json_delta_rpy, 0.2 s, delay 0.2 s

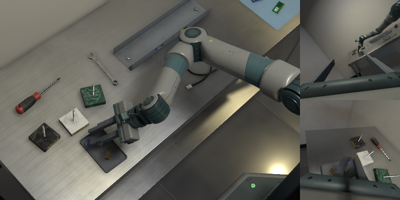R 535 -646 63, 53 -46 -71, -52 -84 16, 30. L 604 48 296, 0 -100 -8, -92 3 -39, 128. Camera 1059 -104 1551, -44 -30 -85, -71 70 12

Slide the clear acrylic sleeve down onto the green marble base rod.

{"right": {"position": {"x": -3.5, "y": 5.8, "z": 0.1}, "rotation": {"roll": -9.2, "pitch": 12.6, "yaw": 11.1}}}
